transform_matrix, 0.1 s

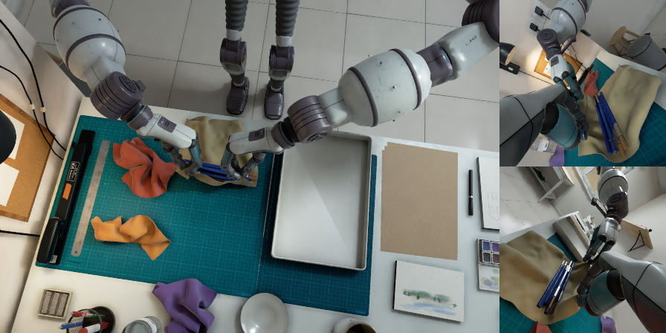R 660 -123 99, 45 14 -88, 4 98 17, 0, tips 22 51 151, 29 70 154, 6 68 153. L 657 23 105, 45 -14 -88, -3 99 -17, 0, tips 20 -51 151, 29 -64 154, 6 -65 153. Base. Camera 924 78 1038, -29 -3 -96, -14 99 1
right matrix: -0.890 0.038 0.455 0.660 0.111 0.984 0.136 -0.123 -0.443 0.172 -0.880 0.099; gripper: 0.000; thumb: 0.022 0.051 0.151; index: 0.029 0.070 0.154; middle: 0.006 0.068 0.153
left matrix: -0.894 -0.029 0.447 0.657 -0.100 0.986 -0.136 0.023 -0.436 -0.167 -0.884 0.105; gripper: 0.000; thumb: 0.020 -0.051 0.151; index: 0.029 -0.064 0.154; middle: 0.006 -0.065 0.153
base: 0.000 0.000 0.000

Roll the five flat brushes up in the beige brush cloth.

right matrix: -0.879 0.034 0.476 0.656 0.109 0.985 0.131 -0.126 -0.464 0.167 -0.870 0.101; thumb: 0.023 0.057 0.149; index: 0.029 0.064 0.152
left matrix: -0.881 -0.024 0.472 0.652 -0.098 0.986 -0.133 0.025 -0.462 -0.164 -0.872 0.109; thumb: 0.022 -0.057 0.150; index: 0.029 -0.059 0.152
